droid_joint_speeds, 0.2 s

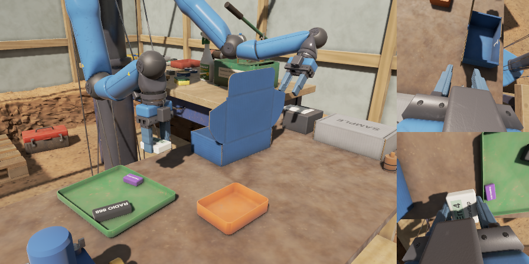R joints 5 6 110 0 -114 -8, 463 -250 95, 3 -1 -100, 5 -100 1, 55. L joints 16 40 65 43 -115 -98, 621 222 193, -7 -66 -75, -99 13 -2, 44. Torso joints 728. Base. Camera 1081 -767 440, -62 70 -36, 75 66 0

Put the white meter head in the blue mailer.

[-0.64, 0.11, -0.04, 0.01, 0.00, 0.92, 0.44, 0.00, 0.00, -0.01, 0.00, 0.00, 0.00, 0.53, 0.000, 0.000, 0.000, 0.00]
